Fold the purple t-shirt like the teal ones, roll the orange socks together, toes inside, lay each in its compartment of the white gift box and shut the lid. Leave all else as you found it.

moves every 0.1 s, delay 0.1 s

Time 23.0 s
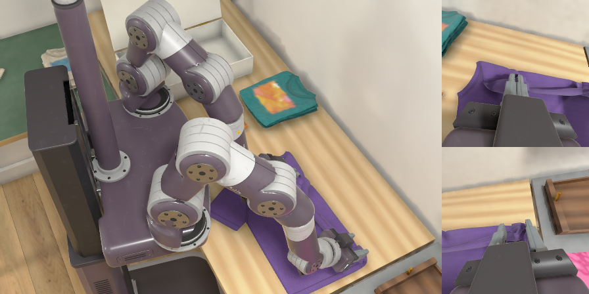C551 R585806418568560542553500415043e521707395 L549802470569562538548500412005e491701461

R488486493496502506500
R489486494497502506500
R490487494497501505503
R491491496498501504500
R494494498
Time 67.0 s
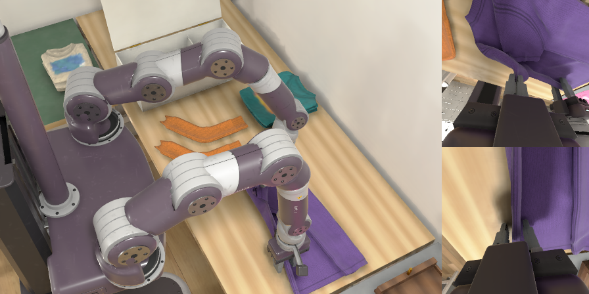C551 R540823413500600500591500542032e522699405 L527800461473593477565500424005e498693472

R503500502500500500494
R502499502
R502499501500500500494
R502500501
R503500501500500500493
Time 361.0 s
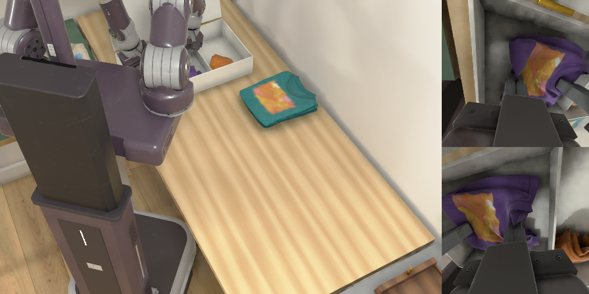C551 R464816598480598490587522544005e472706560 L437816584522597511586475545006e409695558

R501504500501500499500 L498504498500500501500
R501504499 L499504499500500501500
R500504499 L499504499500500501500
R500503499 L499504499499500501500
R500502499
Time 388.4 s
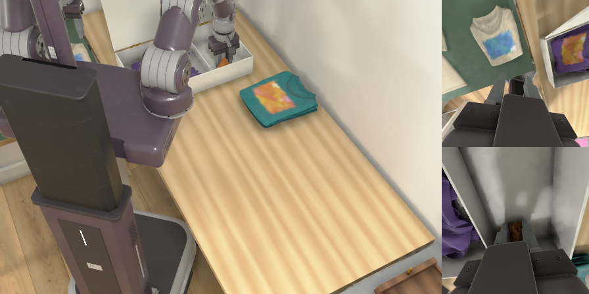C551 R500820600500600500589500546029e487709557 L385770581502600501600498490041e379650551

hold
hold
hold
R499499499500500500494
hold
hold
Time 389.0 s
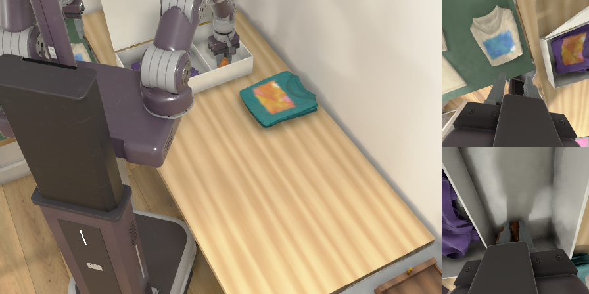C551 R500819600500600500589500546019e487709557 L385770581502600501600498490041e379650551

hold
R500499499500500500491
R500499499500500500491
R500500499500500500494
R500500499500500500494
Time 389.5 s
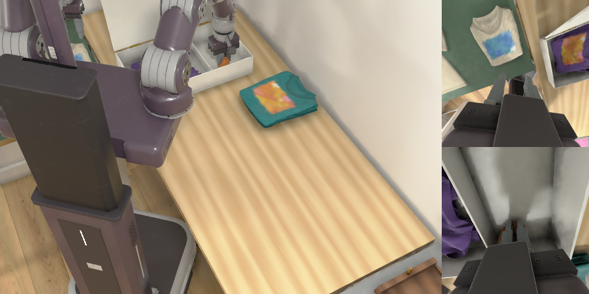C551 R500819600500600500589500546009e487709557 L385770581502600501600498490041e379650551

R500499499500500499495
R500499499500500499495
R499499499500500500495
hold
hold
hold
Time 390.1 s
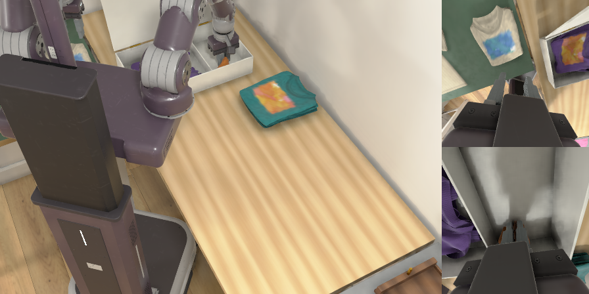C551 R500820600500600500589500546009e487709557 L385770581502600501600498490041e379650551

hold
R500500499
hold
hold
R500499499
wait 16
R500498500
R499496501
R499493503
R499491504
R499489505
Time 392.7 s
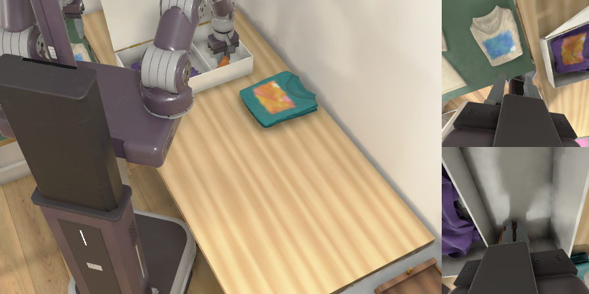C551 R500818601500600500589500546009e486708557 L385770581502600501600498490041e379650551

R498487505
R498486505
R498486503
R499485502
R499483501500501500500
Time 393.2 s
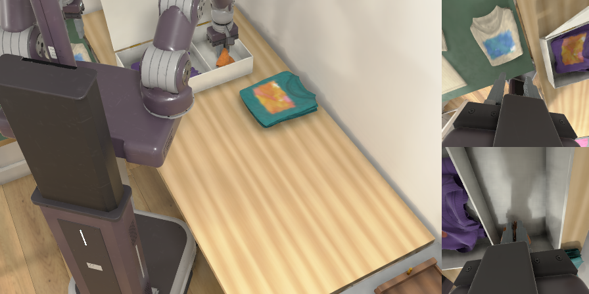C551 R499812604500600500589500546009e486704557 L385770581502600501600498490041e379650551

R498480500500502500500
R498477500500503500500
R497476500500504500500
R497475500500505500500
R497475499499506500500
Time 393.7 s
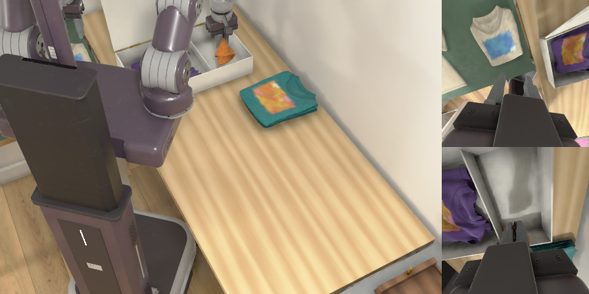C551 R498802604500600501591499542009e484696555 L385770581502600501600498490041e379650551

R497476499500507500500
R497478498500507500500
R497482498500506500500
R498489498
hold
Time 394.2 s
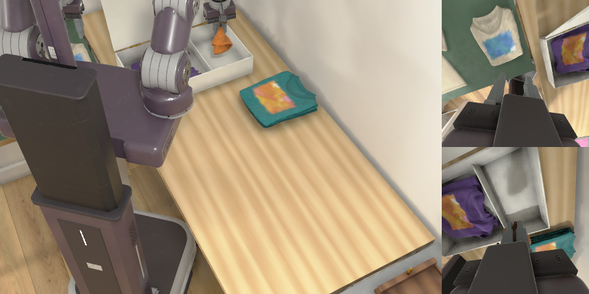C551 R496789604501600501595499530009e482687552 L385770581502600501600498490041e379650551

hold
R500499500500501500500
hold
R500499499
hold
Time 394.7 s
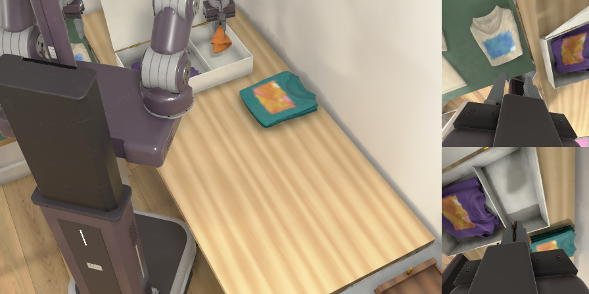C551 R496789604500600500595500530009e482687552 L385770581502600501600498490041e379650551

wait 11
L501499499
L502499498500499500500
L504499498500498500500
L505499497500497500497
L507499497500496500500
L509499497500495500500
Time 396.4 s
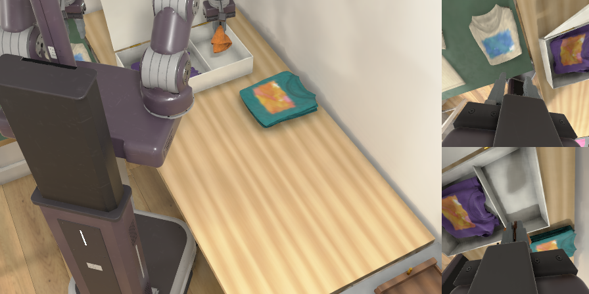C551 R496789604500600500595499530009e483687552 L386770580501600501600499494038e380649550

L510499496500495500500
L511499496500494500500
L513499496500494499500
L513498495500493499497
L514498495500493500500
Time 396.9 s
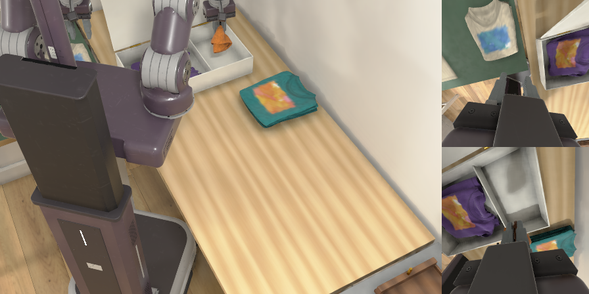C551 R496789604500600500595499530009e483687552 L392770579501600501600499503038e383649550

L515498495500492500500e507501496
L516499495500492499500e507501496
L515499495500492499496e507501496
L515498495500492500500e508500498
L516498495499492500500e508500498
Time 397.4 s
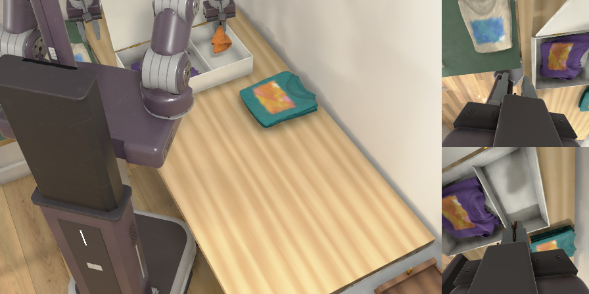C551 R496789604500600500595500530009e482687552 L400769577501600501598498518031e387650547

L516498495499492499500e508501498
L515499495500492499497e507501498
L514499495500492499500e507500498
L514499495500493500500e507500498
L513498496500493500500e506501498
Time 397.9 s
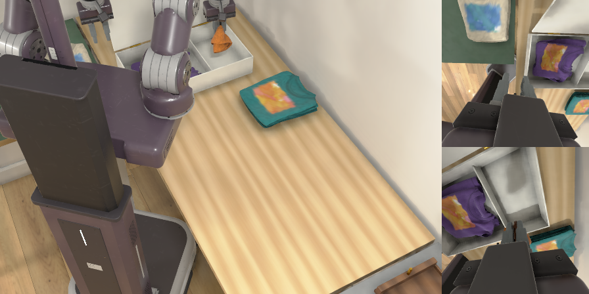C551 R496789604500600500595500530009e482687552 L408769575501600501595498532028e392650546

L512498496500494499500e505500498
L510499496500494499500e505500499
L509499497500495500497e505501500
L508499497500496500500e504501500
L506499498500497500500e503501500
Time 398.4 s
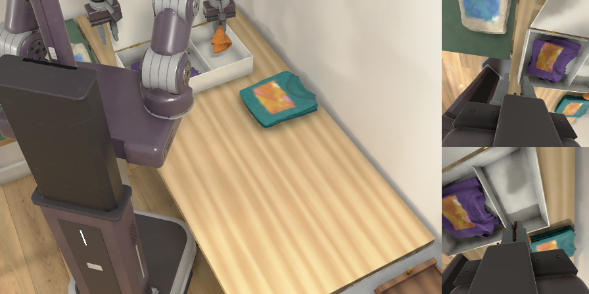C551 R496789604500600500595499530009e482687552 L414768573501600501590499543025e395650545

L504499498500498499500e501500500
L502499498500499499500e500500500
L501499499500499500500e500500500
Le500500501
hold
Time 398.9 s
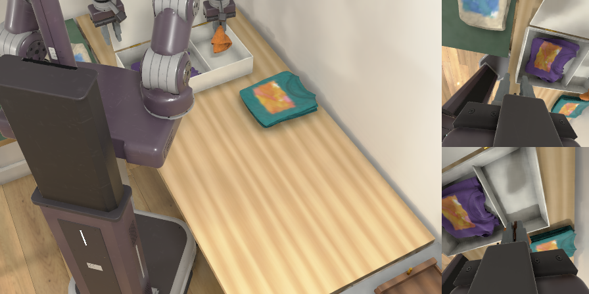C551 R496789604500600500595500530009e482687552 L416768572501600501589498546025e396650544

hold
hold
hold
L500500500501499499500
L505503504503497498500
L512506511506493496500
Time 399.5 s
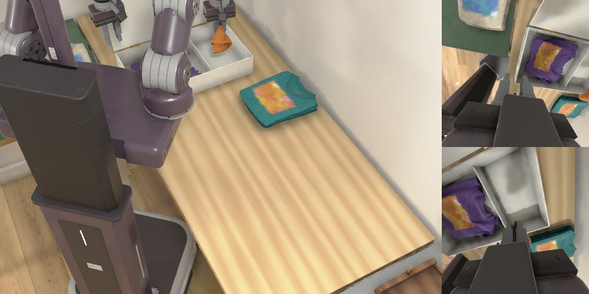C551 R496789604500600500595500530009e482687552 L417769573502600502588497547025e396650544

L519509519509488493500
L527512525512484489500
L534513528514481485500
L539513530514478480500e518519513
L543512529515476475500
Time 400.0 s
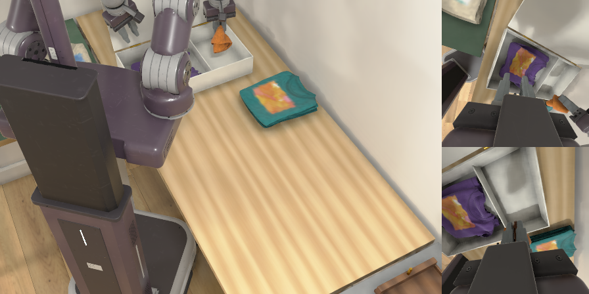C551 R496789604500600500595499530009e482687552 L430775585517596522570472566025e402655549

L546510525514475470500
L546506521512475465500
L543502513508477461500
L538497505505480458500
L531493497503483455500
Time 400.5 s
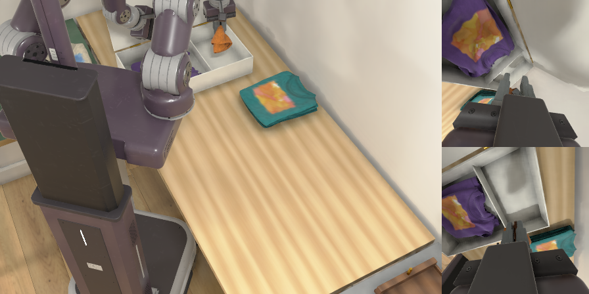C551 R496789604500600500595499530009e482688552 L454779597549569553508435576025e415669556

L522489490501487455500
L514485484499490456500
L507484480497494459500
L501484478496497464500
L496485479496499469500
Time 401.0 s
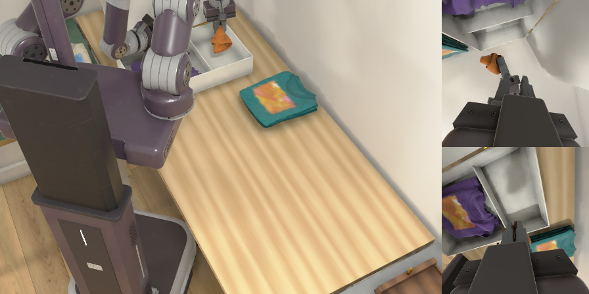C551 R496789604500600500595500530009e482688552 L463772589574519565446460574025e429694560

L494487481497501475500
L494490485498501481500
L496494490499501488500
L498497495
hold
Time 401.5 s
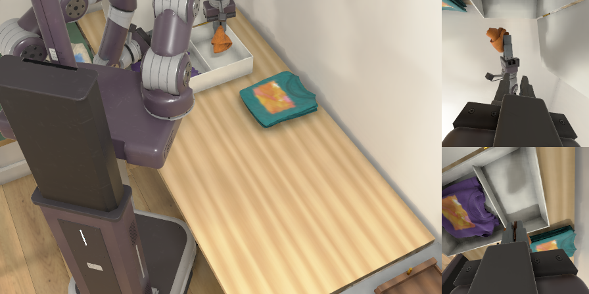C551 R496789604500600500595500530009e482688552 L461768583577501564438479576025e432703560

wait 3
Le487496492
L498499500
hold
hold
Le489494490
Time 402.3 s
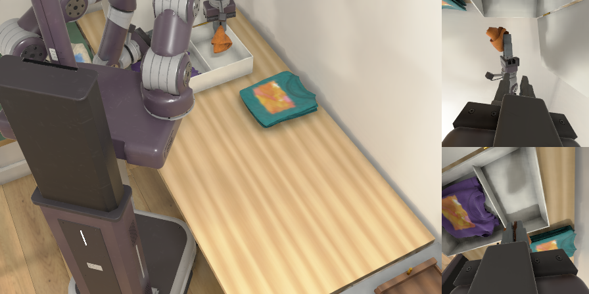C551 R496789604500600500595500530009e482688552 L460768583577500563438479576025e431703560

Le489494490
Le489494490
Le489494490
Le489494490
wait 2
R499497499500501500500
R499495499500503500500
R498492499500506500500
R497490498500509500500
R497488498500511500500
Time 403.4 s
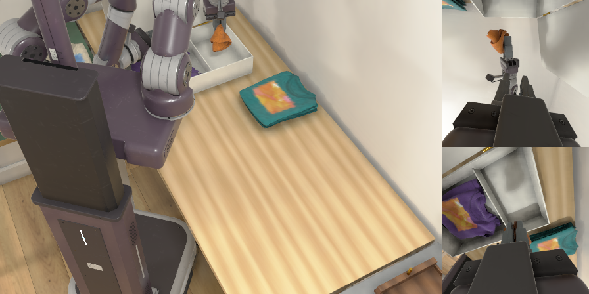C551 R496787604500600500597500524009e482687552 L460768583577500563438479576025e431703560

R497487498500512500500
R497485498500513500500
R496485498500515500500
R496485498500515500500
R496486497499515500500
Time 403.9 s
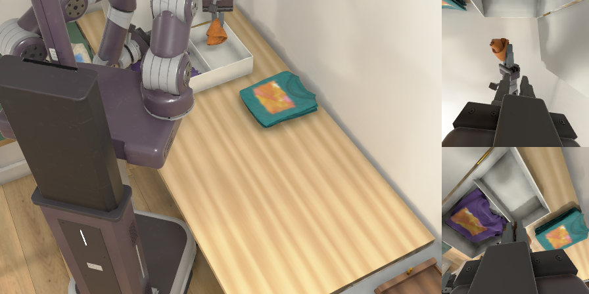C551 R495780603500600501600500500009e481682549 L460768583577500563438479576025e431703560

R496486498499514500500
R496489498500513500500
R496491498500513500500
R496491497500513500500
R495492497500514500500
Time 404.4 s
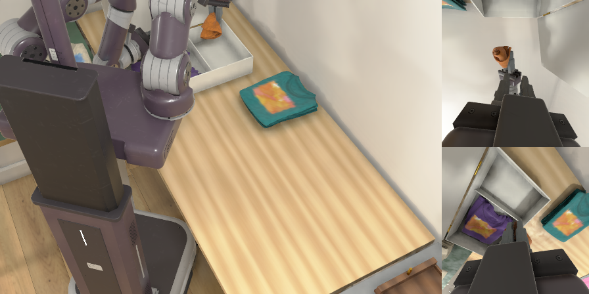C551 R493775603500600500597500475009e480678547 L460768583577500563438479576025e431703560

R494492497500515500500
R494492497500515500500
R494492496500515500500
R493493496500515500500
R493492497500515500500
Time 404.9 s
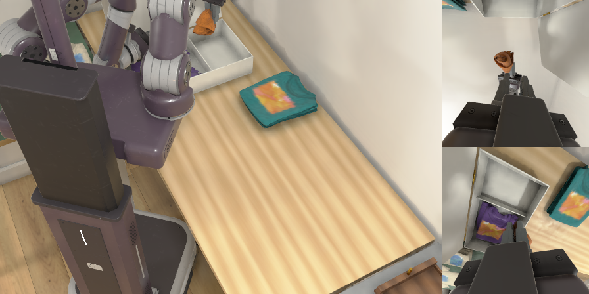C551 R490771601500600500585500448009e478674545 L460768583577500563438479576025e431703560

R493493497500514500500
R493493497500514500500
R494494497500513500500
R495495497500511500500
R495496497500509500500
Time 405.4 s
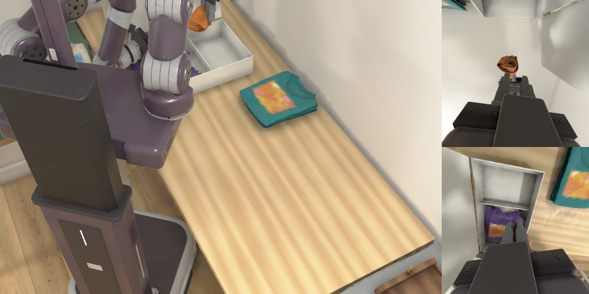C551 R488768600500600500572500430009e476672543 L460768583577500563438479576025e431703560

R496496497500508500500
R497496498500506500500
R497498499500504500500
R498499499
hold
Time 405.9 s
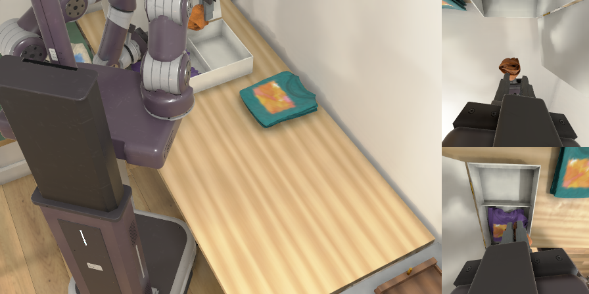C551 R486767599500600500563500423009e476671543 L460768583577500563438479576025e431703560

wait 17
L499500499501500501500
L499500499502500501500
L499500499503500502500
Re500500501 L500499499504500504500e496497496
L501499499506500505500
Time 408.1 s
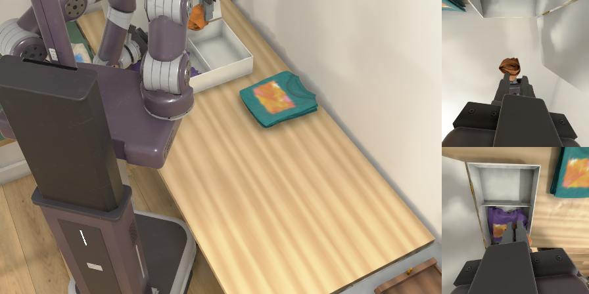C551 R486767599500600500563500423009e476671543 L460768583577500563438476575025e431703560

Re500500501 L501499499508500506500e496497495
L501499499509500507500
R499499499 L501499498509500508500
L502499499510500509500
L502499499512500510497
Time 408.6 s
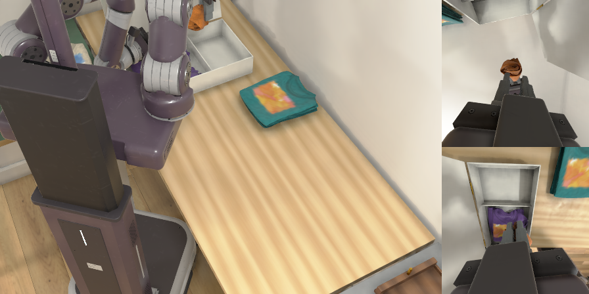C551 R486767599500600500563500423009e476671543 L461768583577500563442459570025e430702557

L502499499513500510500
L502499498513500510500
L502500498513500511500
L502499499514500512500
L502499499514500512500
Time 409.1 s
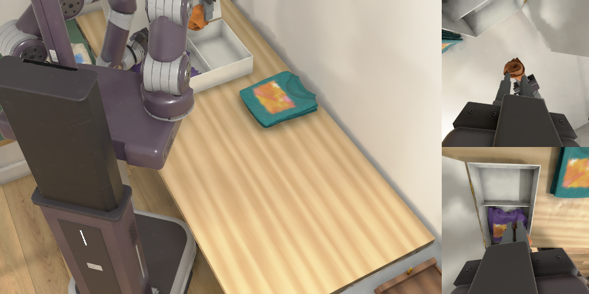C551 R486767599500600500563500423009e476671543 L463768582577500564454431556022e431702556

L502499499514500511500
L502499499514500512500
L503499498515500512500
L503499498515501512500
L502500498514501512497
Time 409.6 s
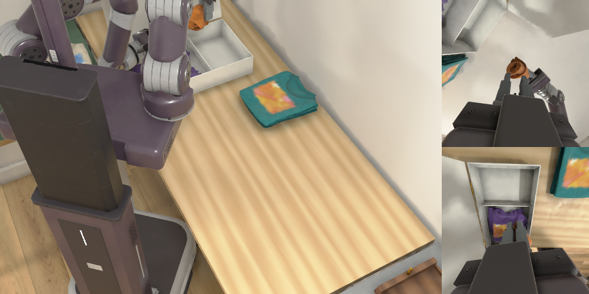C551 R486767599500600500563500423009e476671543 L465768582577500564470412537022e432702555

L502499499513500511500
L502499499513500510500
L502499499513500510500
L502500499512500510500
L501499499511500509500
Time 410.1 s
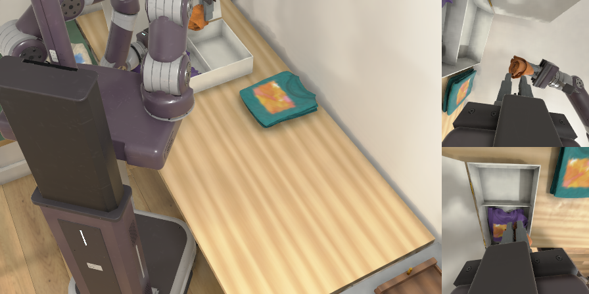C551 R486767599500600500563500423009e476671543 L466768582577500563489401513019e433702554

L501499499510500508500
L501499498509500507500
L501499498508500507500
L501499499507500506500
L500499499505500504500
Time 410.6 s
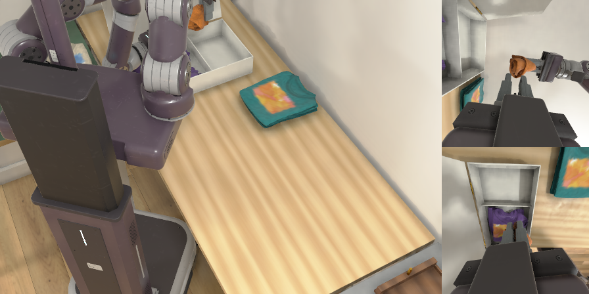C551 R486767599500600500563500423009e476671543 L467768582577500564505400494019e433701553

L500500499503500503500
L500500499502500502500
hold
hold
hold
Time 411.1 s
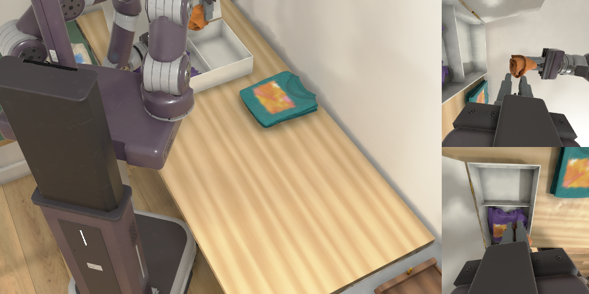C551 R486767599500600500563500423009e476671543 L468768582577500564509401489019e434701552

L499499499501500500500
L499499499502500501506
L499499499504500503500
L499498500505500504511
L499498500506500505500
L499499500508500506509
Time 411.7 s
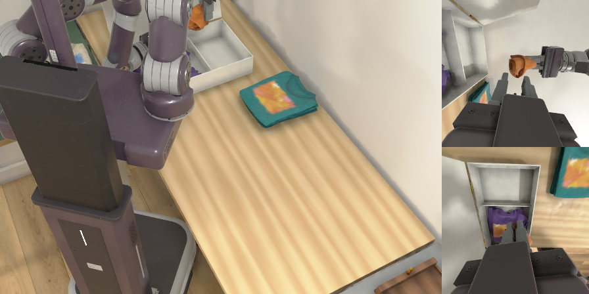C551 R486767599500600500563500423009e476671543 L468768582577500564514402483032e434701552

L499499499509500508500
L499498499510500508509
L499498500511500509500
L499499500511500509510
L500498500512500510500
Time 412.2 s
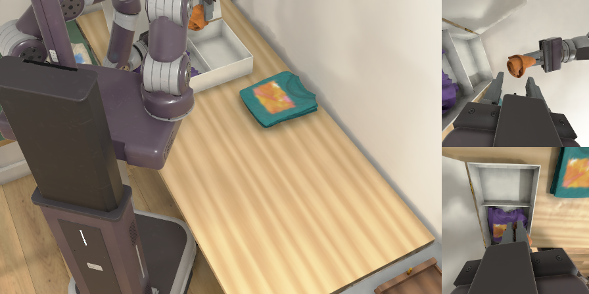C551 R486767599500600500563500423009e476671543 L468768582577500564528410466060e433701553

L500498500512500510509
L500498500513500510500
L499498500513500510508
L499498501512500510500
L500498501512500510506
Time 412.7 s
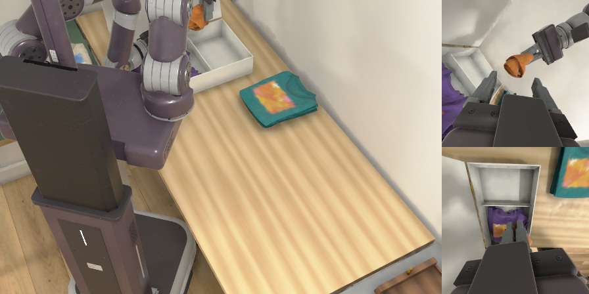C551 R486767599500600500563500423009e476671543 L468767583577500564543427447077e433700553

L500498501511500510500
L500498500511500509503
L499498500510500508500
L500499501509500507500
L500499501508500507500
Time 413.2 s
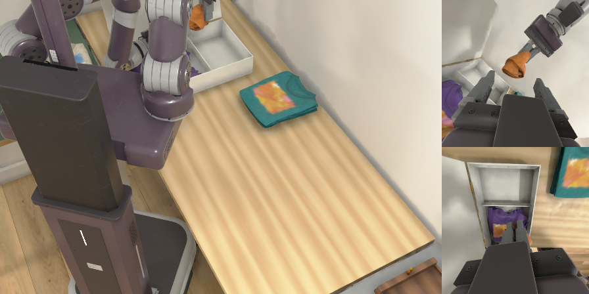C551 R486767599500600500563500423009e476671543 L468766583577500564554447435086e433699553

L501499502508500507503
L502498502509500507500
L503498503509500507500
L504498504509500507500
L505498505508500507500
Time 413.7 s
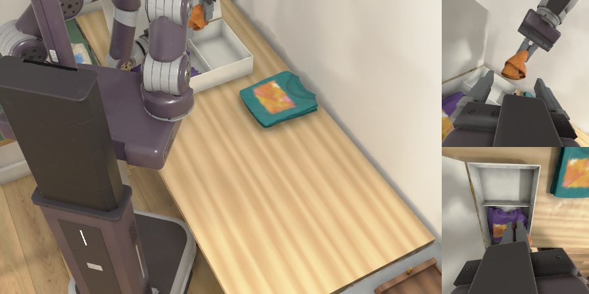C551 R486767599500600500563500423009e476671543 L470766585577500564560465428089e432699553

L505498504508500507500
L505498504507500506503
L504499503506500505500
L503499503505500504500
L502499502504500503500
